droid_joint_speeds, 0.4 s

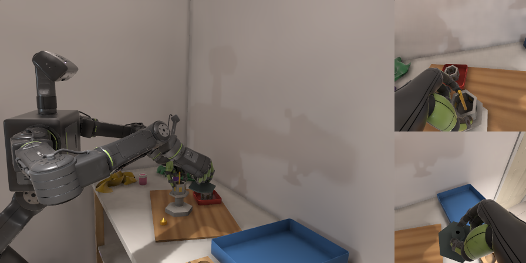R joints 91 64 -79 112 -116 62 -89, 549 -231 247, 23 51 -83, 90 -43 -1, 10, tips 16 31 123, 16 67 125, 6 45 62, -10 43 56, -22 42 50. L joints 77 28 -83 116 36 -96 126, 502 43 132, 25 -35 -90, -81 -58 0, 29, tips 14 -16 124, 15 -75 125, 6 -45 63, -10 -43 56, -22 -41 51. Torso joints 384. Base. Camera 394 -1138 569, 15 97 -18, 99 -14 3

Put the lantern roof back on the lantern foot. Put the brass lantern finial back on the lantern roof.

[0.00, -0.35, 0.00, 0.20, -0.27, 0.29, 0.50, 1.00, 0.000, 0.000, 0.000, 0.000, 0.000, 0.000, 0.000, 0.000, 0.000, 0.000, 0.000, 0.000, 0.000, 0.000, 0.000, -0.01, 0.07, 0.01, 0.08, 0.01, -0.02, 0.00, 0.58, 0.000, 0.053, 0.005, -0.005, -0.056, 0.005, 0.000, 0.001, 0.006, 0.000, 0.003, 0.004, -0.001, -0.001, 0.003, 0.000, 0.000, 0.000, 0.000]
